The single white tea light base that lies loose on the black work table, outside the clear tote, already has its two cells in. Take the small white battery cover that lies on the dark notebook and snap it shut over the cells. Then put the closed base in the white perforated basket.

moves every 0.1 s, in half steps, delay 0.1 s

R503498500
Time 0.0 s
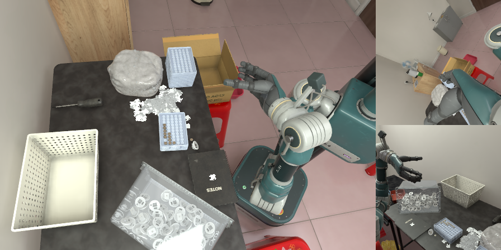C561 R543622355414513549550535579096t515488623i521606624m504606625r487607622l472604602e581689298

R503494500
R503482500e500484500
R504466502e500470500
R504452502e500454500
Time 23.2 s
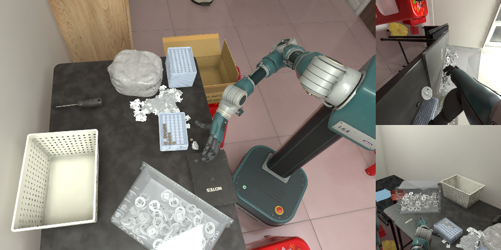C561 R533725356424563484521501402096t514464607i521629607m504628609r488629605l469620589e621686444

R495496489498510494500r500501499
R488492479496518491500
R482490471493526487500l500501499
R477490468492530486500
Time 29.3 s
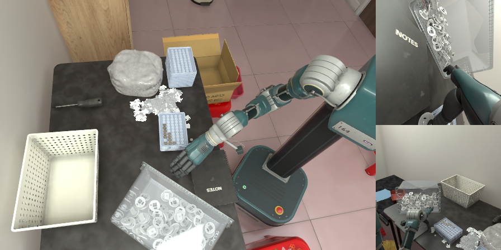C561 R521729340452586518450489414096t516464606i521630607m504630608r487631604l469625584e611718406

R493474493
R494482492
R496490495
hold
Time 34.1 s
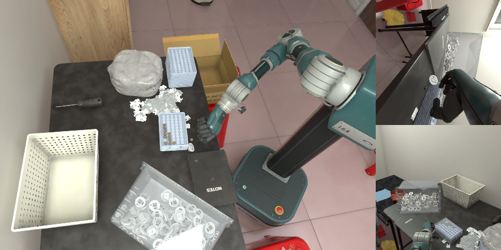C561 R530725367422563499501500400015t517525606i517568608m506543574r490540566l478539559e624678448

R479512495e477506499
R482512496e479506498
R482510496e479506498
R483508497e480504500
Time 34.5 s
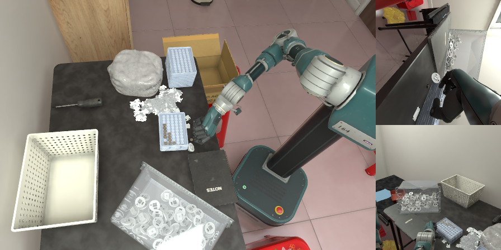C561 R526728367422563499501500400015t517525606i517568608m506543574r490540566l478539559e619679448

R485504496e480502500
R485502496e480502500
R485502496e480502500
R485500496e480500500
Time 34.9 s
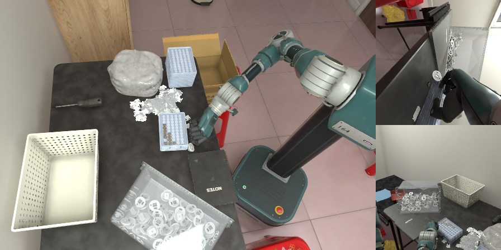C561 R523729367422563499501500400015t517525606i517568608m506543574r490540566l478539559e616680447

R485500496e482500499
R485502496e482500499
R488502497e483500500
R505496496500498500500e497496502
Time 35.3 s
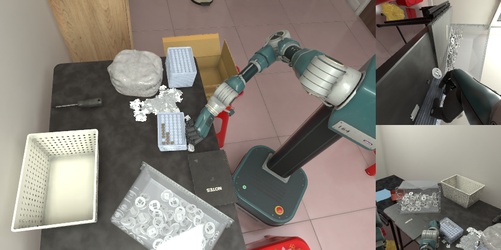C561 R519729366422563499501500400015t517525606i517568608m506543574r490540566l478539559e612681447

R521490495500498497500
R528486480501496492500
R525488462503496483500e484514492
R520490449503494480500e471530481
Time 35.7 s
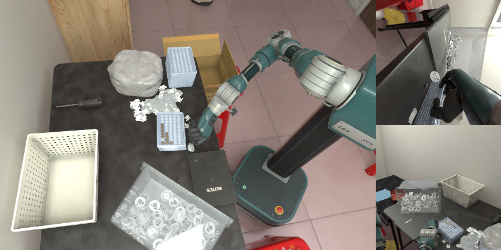C561 R523727364425566498503500400015t517525606i517568608m506543574r490540566l478539559e613680447

R518490447502494479500e464528481
R516490454501494482500e459514488
R513492463502494486500e461506491
R509496479501496492500
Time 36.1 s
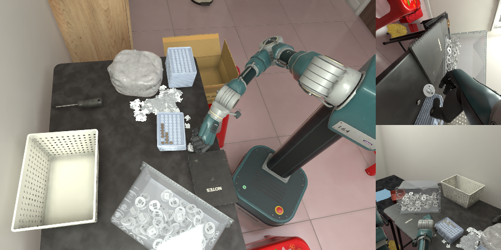C561 R527726354434575496507501400015t517525606i517568608m506543574r490540566l478539559e607685444

hold
hold
hold
R502506499499498506500t500501500i500499500
R503512500497498512500t500503499i500497499m500500499r500500498l501500499
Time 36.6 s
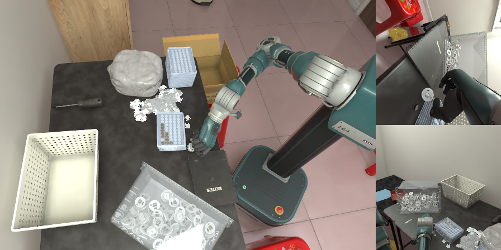C561 R528726353436577495509501400015t517525606i517568608m506543574r490540566l478539559e604686443

R507520503494496519500t500501500i500499500m500500501r499500500l501500500
R508522504494494522500t500503499i500497499m500500499r500500499l500500499
R507520503495494521500t500501501i500500501m500501501r500500501l500500501
R503516500495496516500t500501500i500498500m500501500l500499500
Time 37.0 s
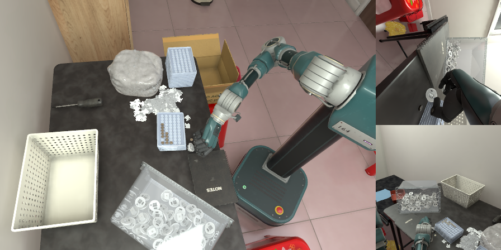C561 R528729353427568491512499401011t517528606i517566607m506543573r490540565l479539559e610686444

R499514498497498510500i500500501l500500501
R494512499t500499500m500500501
R495506496
hold
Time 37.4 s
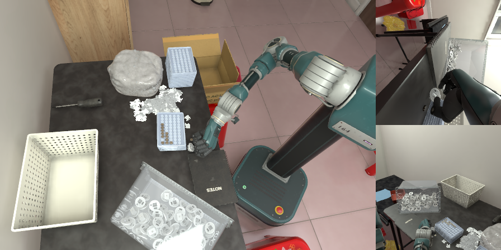C561 R527732353423563488513498401012t517528606i517566608m506543574r490540566l478539560e612686444

Ri500500499
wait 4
R500500497
hold
hold
hold
R499502498
R496506498
R494506499
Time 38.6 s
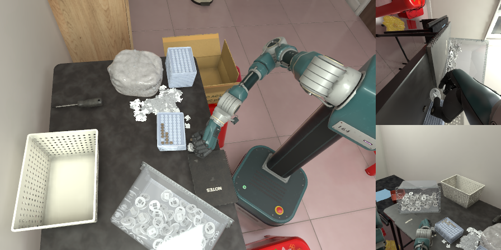C561 R527732353423563488513498401012t517528606i518566607m506543574r490540566l478539560e611686444

R496504498
R497502500
R499502498
hold
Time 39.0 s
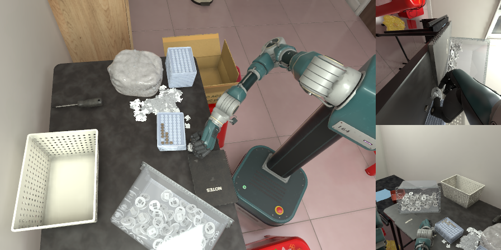C561 R526733353424563488513498401012t517528606i518566607m506543574r490540566l478539560e610686443

hold
hold
Rt500501500i500499500
R500500500t500503499i500497499m500500498r500500498l501500498
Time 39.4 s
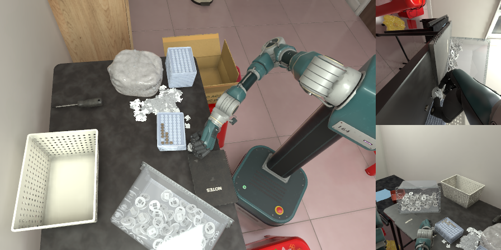C561 R526733353423563488513498401012t517528606i518566607m506543574r490540566l478539560e610686443

Rt501501500i500499500m501500500r500500499l501500500
Rt500503499i500497499m500500499r500500499l501500499
R500500497t500500501i500499500m500500501r500500501l500500501
Rt500502499i500497499m500500498r500500499l500500499
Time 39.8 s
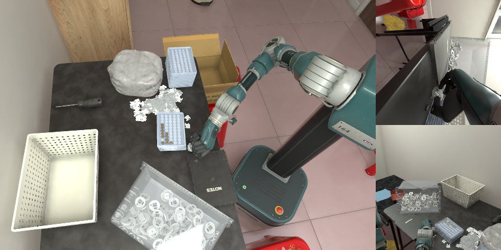C561 R526733353423563488513498401009t517529606i518565607m506543574r490540565l479539559e610686444

Rt500503501i500496501m500500501r500500501l500500501
Rt500504500
Ri500496501l500500501
Rt500503500i500495500
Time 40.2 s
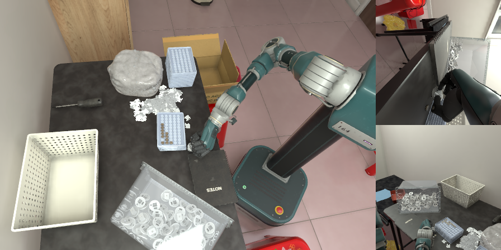C561 R526733353423563488513498401004t517532606i518561608m506543574r490540566l479539560e610686443

Ri500495500
Rt500502500i500495500
Rt500502500i501495500
Rt500502500i501495499
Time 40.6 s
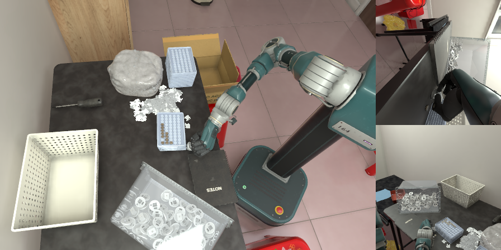C561 R526733353423563488513498401000t517536606i519556608m506543574r490540566l479539560e610686443

Rt500503500
Rt500503500
Rt500504500i500499500
Rt500504500
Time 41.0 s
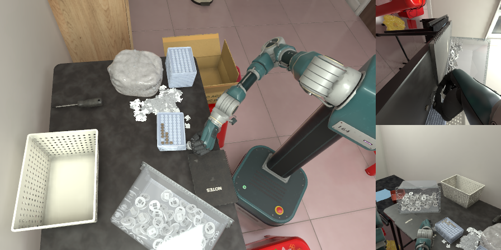C561 R526733353423563488513498401000t517538606i519552608m506543574r490540566l479539560e610686443

Rt500500499
Rt501503498i501496498m500500499r500500499l500500499
Rt501504497i501495497m500500497r500500497l501500497
hold
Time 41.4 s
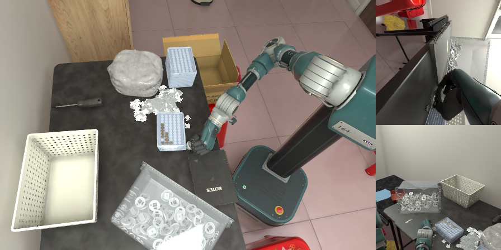C561 R526733353423563488513498401000t517539606i519552608m506543574r490540566l479539560e610686443

Rm500500497r500500497
Rm500500497r500500497l501500497
R504496499m500500497r500500497
R507492500t500503498i500497498l500500498
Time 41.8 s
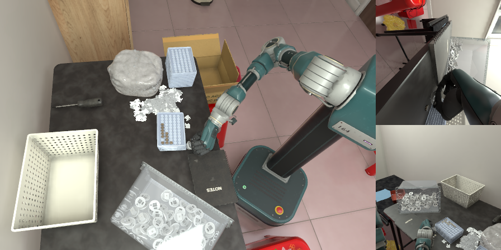C561 R526733353423563488513498401000t517540606i520551607m506543570r490540562l479539556e610686443

R510488500t500498500i499504500m500500501r500500501l500500501
R510484503501500502500t500491501i498512500m500500502r500500502l500500503
R509478506504504502500t500489501i498515500
R508474504t500490502m500500502r500500502l500500503
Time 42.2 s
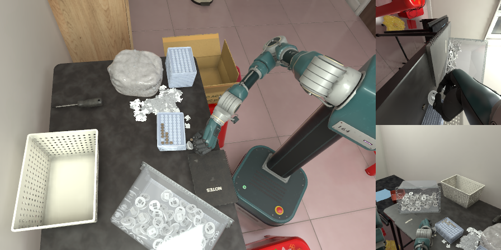C561 R527731354423563489513498401000t517535606i518558607m506543570r490540562l479539557e612685444

R505474504503504500500t500495500m500500502r500500502
R502480503m500500504r500500502l500500502
R501488502r500500502
hold
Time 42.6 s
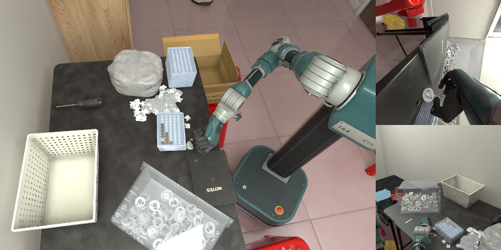C561 R528726355423563492511500401011t517528607i517566607m506543573r490540565l479539559e615686444

hold
hold
R495504514500504500500
R488506528500508500500
R484506536500512500500
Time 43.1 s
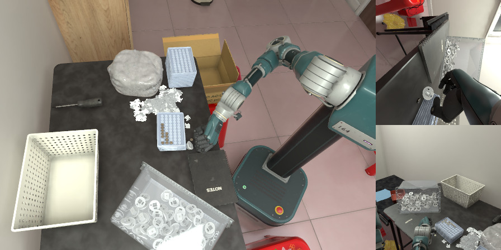C561 R527726357423563493509500400011t517528607i517566607m506543574r490540566l479539560e615685444

R484506536500512500500e519502499
R484508536500512500500e516502498
R482508533501512502500
R480508520
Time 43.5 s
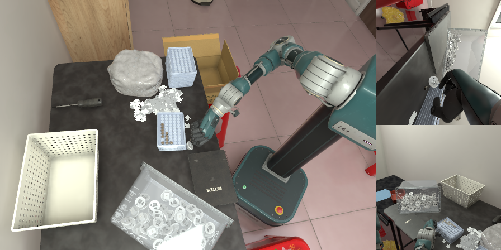C561 R524728365422563499501500400011t517528607i517566607m506543574r490540566l479539560e618685445

R479508508500504500500
R480506500
R483504497
R486502498
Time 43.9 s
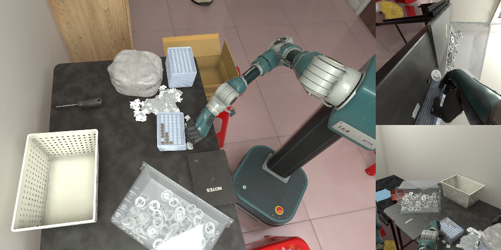C561 R520729367422563501498499400011t517528607i517566607m506543574r490540566l479539560e617685444

R486502498
R486500498
R488500497
R504494499
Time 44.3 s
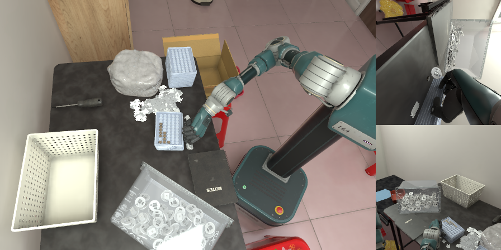C561 R517730367422563501498500400011t517528607i517566607m506543574r490540566l479539560e614685444

R523490498500498500500
R535486487500494500500
R534484473500488500500
R533484461500486500500
